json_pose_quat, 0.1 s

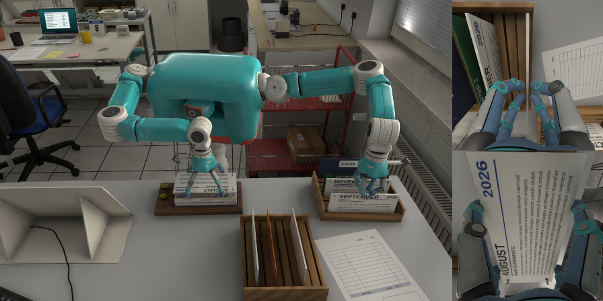R 377 71 828, -2 2 -100, -83 56 3, 126, tips 0 -81 118, 81 0 117, 0 80 118, -81 0 118. L 382 586 875, 0 0 -100, 60 80 0, 17, tips 0 16 123, 15 0 123, 0 -15 123, -16 0 123. Base. Camera 1230 325 1583, -80 -17 -57, -19 98 -2
{"right": {"position": [0.377, 0.071, 0.828], "rotation": [0.003, 0.468, -0.884, -0.015], "gripper": 0.126, "thumb": [0.000, -0.081, 0.118], "index": [0.081, 0.000, 0.117], "middle": [0.000, 0.080, 0.118], "ring": [-0.081, 0.000, 0.118]}, "left": {"position": [0.382, 0.586, 0.875], "rotation": [0.002, 0.316, 0.949, 0.001], "gripper": 0.017, "thumb": [0.000, 0.016, 0.123], "index": [0.015, 0.000, 0.123], "middle": [0.000, -0.015, 0.123], "ring": [-0.016, 0.000, 0.123]}, "base": [0.000, 0.000, 0.000]}

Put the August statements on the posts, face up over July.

{"right": {"position": [0.377, 0.071, 0.824], "thumb": [-0.001, -0.073, 0.121], "index": [0.070, -0.001, 0.122], "middle": [0.000, 0.067, 0.124], "ring": [-0.070, -0.001, 0.122]}, "left": {"position": [0.382, 0.587, 0.869], "gripper": 0.018, "thumb": [0.000, 0.015, 0.123], "middle": [0.000, -0.016, 0.123], "ring": [-0.015, 0.000, 0.123]}}
